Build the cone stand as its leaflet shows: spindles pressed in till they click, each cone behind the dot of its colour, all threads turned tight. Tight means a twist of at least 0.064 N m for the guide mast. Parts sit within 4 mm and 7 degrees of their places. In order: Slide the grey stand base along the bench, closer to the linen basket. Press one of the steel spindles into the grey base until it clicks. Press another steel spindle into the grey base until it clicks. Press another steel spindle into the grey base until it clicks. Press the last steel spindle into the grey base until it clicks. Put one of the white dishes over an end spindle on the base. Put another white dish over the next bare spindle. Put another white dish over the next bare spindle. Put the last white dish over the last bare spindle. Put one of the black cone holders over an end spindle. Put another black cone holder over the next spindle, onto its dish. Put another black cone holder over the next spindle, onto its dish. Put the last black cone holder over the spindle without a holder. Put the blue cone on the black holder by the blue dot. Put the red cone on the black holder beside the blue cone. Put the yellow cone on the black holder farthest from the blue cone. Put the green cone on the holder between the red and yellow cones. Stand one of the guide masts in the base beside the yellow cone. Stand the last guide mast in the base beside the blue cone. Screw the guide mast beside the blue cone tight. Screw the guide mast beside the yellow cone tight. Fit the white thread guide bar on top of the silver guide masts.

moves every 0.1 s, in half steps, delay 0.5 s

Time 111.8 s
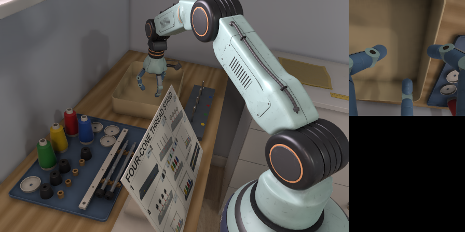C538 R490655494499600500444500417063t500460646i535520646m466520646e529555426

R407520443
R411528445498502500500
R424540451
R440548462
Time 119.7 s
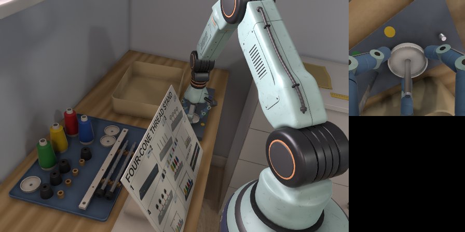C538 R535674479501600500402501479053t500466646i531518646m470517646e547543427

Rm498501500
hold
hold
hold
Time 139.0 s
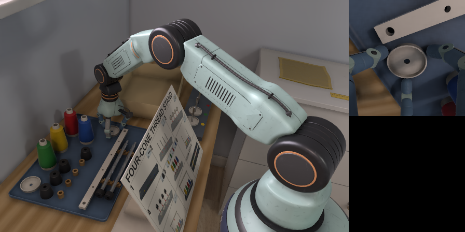C538 R456682459501600500411501454059t500463646i534519646m467519646e507568412

Rt500507498i488494497m510494497
Rt500508498i487493497m511493497
Ri489494497
hold
R500502500
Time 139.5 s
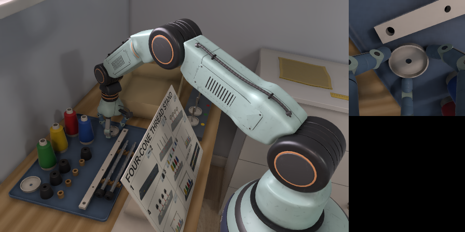C538 R456682459501600500411501454054t500467646i533518646m470518646e507568412

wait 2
R500482502
R503460506500502500500
R514438520500508500500
R529428538500512500500
R545430557500518500500
R559442567498522500500
R569456569500524500500
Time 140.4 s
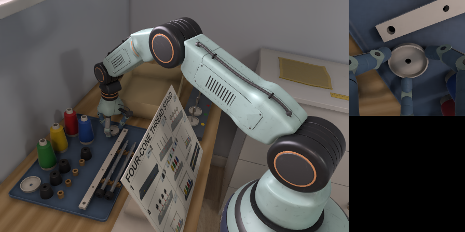C538 R456680459501600500411501454053t500467646i532518646m470517646e507567412

R575464570500524500500
R577466568500524498500
R581468567500526498500
R584472562500528500500
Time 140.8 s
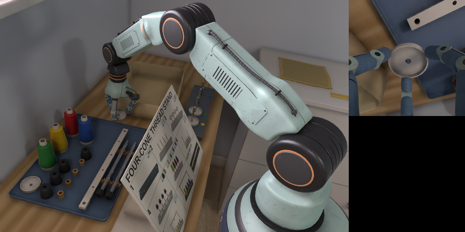C538 R464665468501600500407501464053t500467646i532518646m470517646e513558414

R586472560500528500500
R587474558500526498500
R587474558502526498500
R589476555502528500500
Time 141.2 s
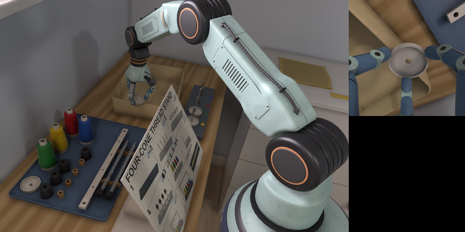C538 R480657484501600499402501482053t500467646i532518646m470517646e522554420

R589476553500526500500
R593478553500526500500
R595482552500526500500
R594490550500524498500
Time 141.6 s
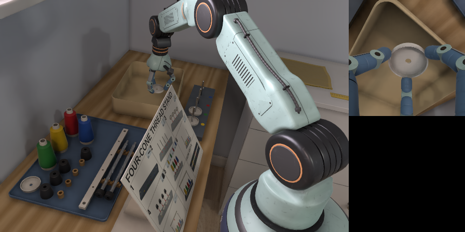C538 R499651497501600499400501503053t500467646i532518646m470517646e532552426

R592496551500522498500
R585508546500520500500
R574520538502516500500
R549530526502512500500
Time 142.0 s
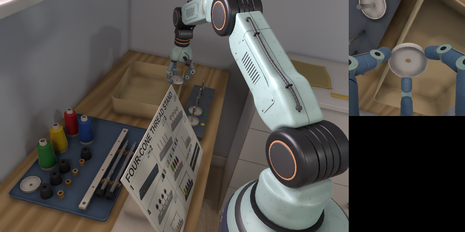C538 R519646509500600499403500523053t500467646i532518646m470517646e543552431

R524532512
R509522505
hold
hold
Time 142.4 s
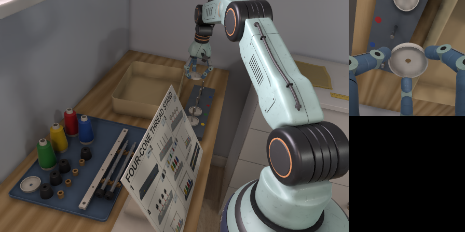C538 R538646519500600499408501539053t500467646i532518646m470517646e553558437

hold
R500504480500502498500i490493498m511495497
R501510461
R501518461499500496500
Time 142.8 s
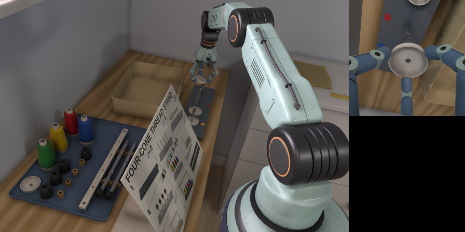C538 R544652522500600499409500542053t500467646i532518646m470517646e557563440

R501524473
R502528487
R502524498500500498500
R500514500
R500504500
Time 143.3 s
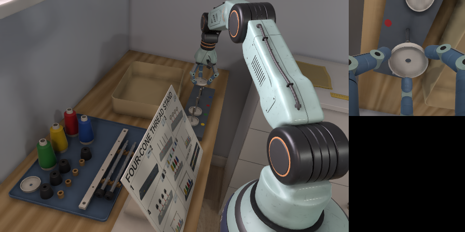C538 R544653518501600499410501543053t500467646i532517646m471517646e556558438

R500500500i489495497m509494497
hold
R500502500
R500520500
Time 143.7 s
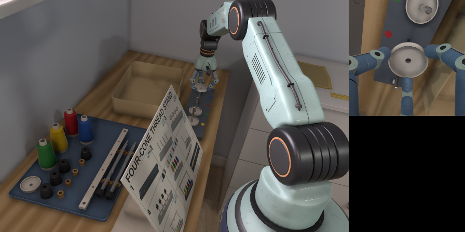C538 R544658514503600499410503543053t500467646i533517647m471517646e555557438

R500540500
R500554500
R500558500
R500552500
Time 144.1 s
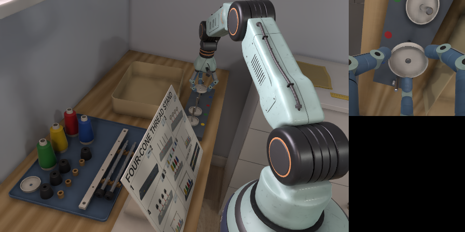C538 R544659514503600499410503543053t500467646i532517647m471517646e555558438

R500542500
R500530500
R500522500t500506498i492496498m507496498
R500512500t500502499i497499499m502499499
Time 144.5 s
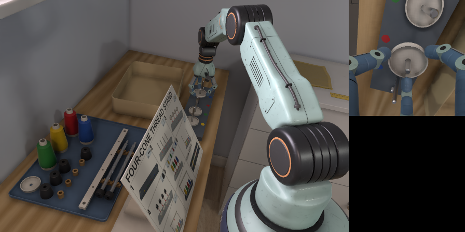C538 R544666514503600499410503543053t500467646i532518647m471517646e555562440

Rt500499500i501501500m499501500
Rt500497500i503502500m497502500
Rt500497500i503502500
hold
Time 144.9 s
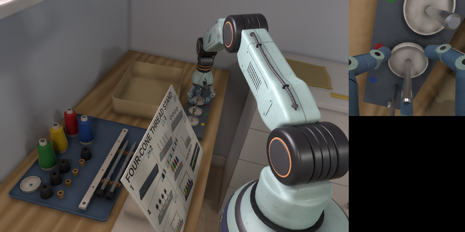C538 R544676514503600499410503543053t500467646i532518647m471517646e555568441

Ri502501500
Rt500499500i502501500
hold
Ri502501501
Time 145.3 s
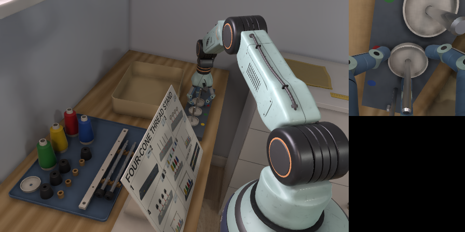C538 R544677514503600499410503543056t500465646i533518646m469518646e555569442

hold
R500498500t500504500i496499500m504498500
R500480500i496498500
R500456500t500504500i495498500
R500428500t500504500i496498500m504498500
R496408499t500504500i496498500m504498500
R477410496500498500500t500504500i496497500
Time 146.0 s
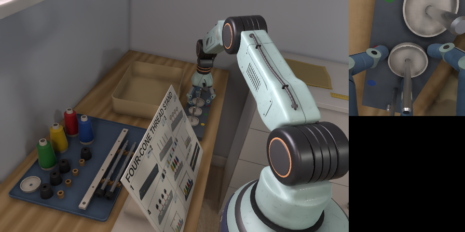C538 R544677514503600499410503543061t500462646i536520647m467519646e555569442

R452422492498494500500t500504500i496497500m504498500
R422446483498490500500t500504500i496497500m504498500
R400466475500486500500t500504500i495498500
R392482464500486500500t500504500i495498500m503498500
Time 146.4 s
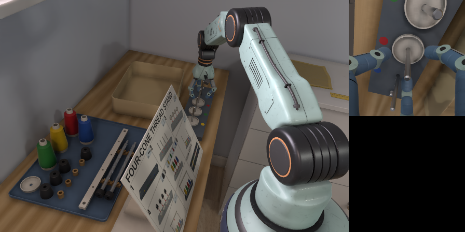C538 R544665514503600499410503543050t500468646i531518647m472516646e555563440

R391490458498486500500t500504500i495498500m503498500
R394494452498486500500t500504500i496497500m503498500
R397496445500486502500t500504500i496497500m504498500
R400496441500486502500t500504500i496497500m504498500
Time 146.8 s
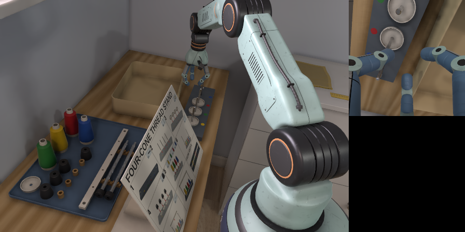C538 R531650511503600499407503538040t500473646i526515647m476514646e551554435

R404496438498488502500t500504500i495498500m504498500
R405496432498488500500t500504500i495498500m504498500
R408496429498488500500t500504500i495498500m504498500
R409496425500486502500t500504500i496497500m504498500
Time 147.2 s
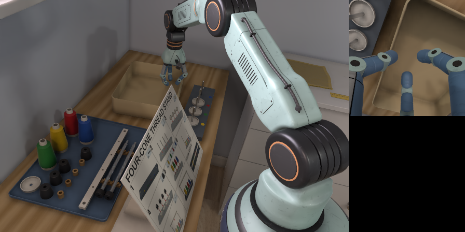C538 R508648502503600499404503527031t500478646i521512647m480512646e539553429

R413496424500486502500t500504500i496497500m504497500
R417496421498488500500t500504500i495497500m504497500
R419496421498488500500t500504500i495497500m504497500
R419498419500488502500t500504500i495497499m504498500
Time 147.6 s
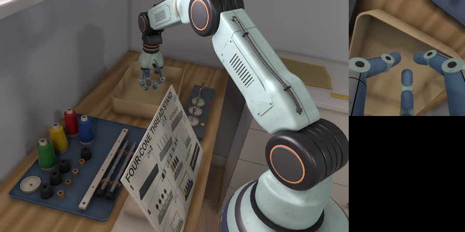C538 R487647487503600499402503518020t500482646i516510647m484510646e529550422

R420498415500488502500t500504500i495497499m504498500
R424498414498488500500t500504500i495497500m504498500
R424496414498486500500t500504500m504497500
R425496412498486502500t500505500i497498500m505497500
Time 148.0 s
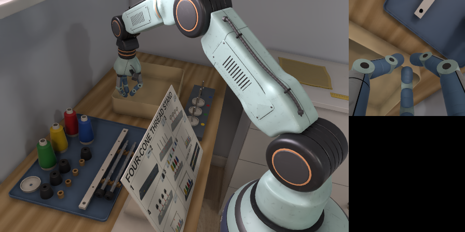C538 R468646470503600500400503508010t500487646i511506647m488507646e520547413

R427498409498488502500t500503499i496497498m504498498
R429498409500488502500t500505497i493496496m506496496
R429498407500486500500t500505497m507496496
R431498407498486500500i493496496
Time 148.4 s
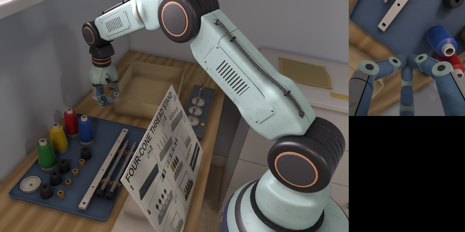C538 R451646451502600500400502499001t500491647i507504647m492505647e512547403

R431500407498486502500t500505498
R433506406500488502500
R435512406500488500500
R437518408498486500500
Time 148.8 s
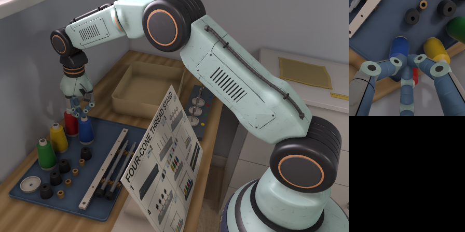C538 R435645432502600500401502489000t500492647i506503648m493504647e504548394

R440528411498486502500
R453544429500490502500
R469560451
R484576476
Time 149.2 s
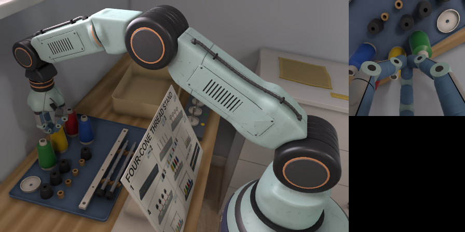C538 R420646411501600501402502479000t500492647i506503648m493504647e497553384

R495584495498498502500m506497497
R500572500
R500550500500500500500t500504498
R500526500i493497497
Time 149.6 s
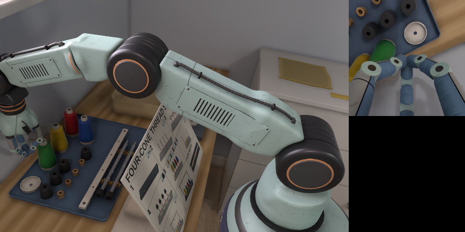C538 R408654393501600501404502470000t500493647i506503648m493504647e489565375

hold
hold
R500514502i494497496
R500528502m505496496
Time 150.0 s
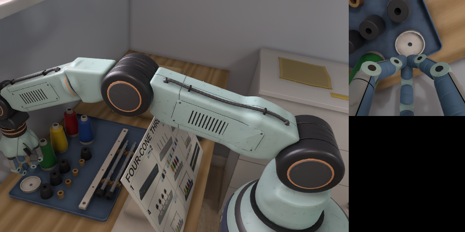C538 R407669392501600500405501470000t500493647i506503648m493504647e486575374

R500536500
R500534500
R500530500m505497497
R500522502
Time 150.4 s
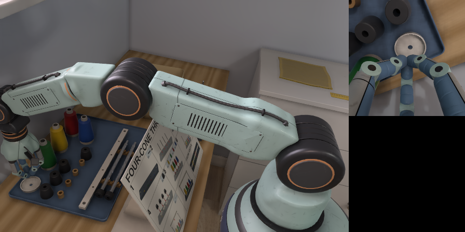C538 R407672392501600500405501470000t500492647i506504648m493504648e485578374

R502512514
R507504525
R505502519
R503502508t500505497i492496496m507495496
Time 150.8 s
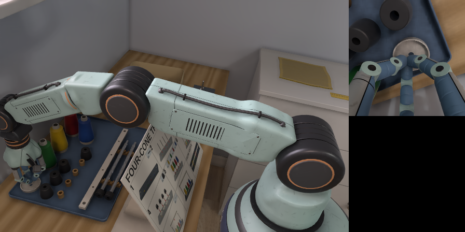C538 R407679392501600500405501470000t500493647i506504647m493504647e485583374

Rt500508495i488493493m511493493
Rt500509495m512493493
R500500500t500510495i487492492m513493492
R500492500
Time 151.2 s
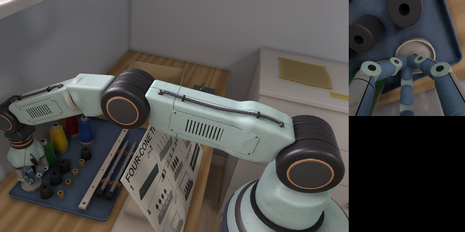C538 R408681395501600500405501470000t500493647i506504647m493504647e485585376

R500480500m512493493
R500466498t500499499i497498497m503498497
R500458498t500481501i515508500m485509500
R500460500500508500500t500473500i528516500m473516500
R498466498500520500500t500473500i528516500m473516500
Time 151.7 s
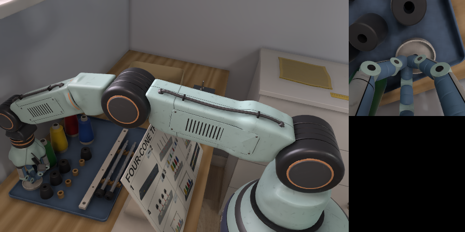C538 R408681395501600500405501470000t500493646i505503647m494503647e485585376

R499472496500528500500t500481499m481511500
R499476492502532500500
R498488488502534500500t500496500i503502500m497502500
R496504487500532502500
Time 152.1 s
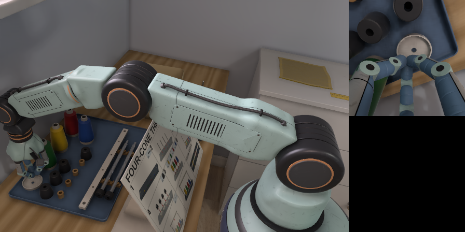C538 R408675395501600500405501470002t500489646i507504646m492504646e486580376

R496514491500528502500
R499518494502526500500
R500518498502520500500
R500514500500514500500
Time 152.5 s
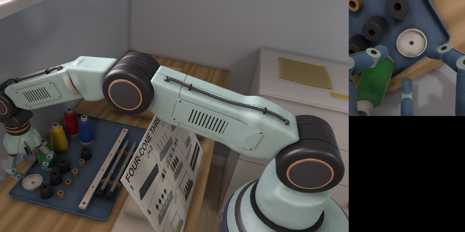C538 R408668394501600501401501489061t500461646i534519646m466519646e486575375

R500508500
hold
hold
hold
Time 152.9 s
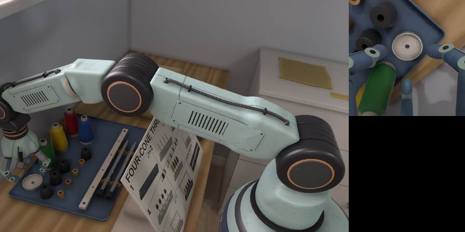C538 R407671392501600502401500511063t500460646i535520647m466520646e486576374

R500514500
R500528500
R500536500
R500536500
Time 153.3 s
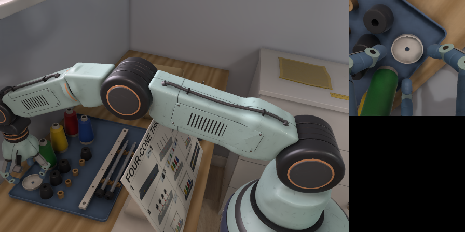C538 R407673392501600502402500517063t500460646i535520647m466520646e485578374

R500530500
R500522500
R500512500
hold
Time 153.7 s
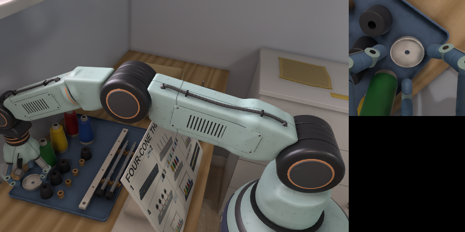C538 R407677392501600502402501517063t500460646i535520647m466520646e485580374

hold
Rt500505500i496498500m504498500
hold
Rt500505500m504498500
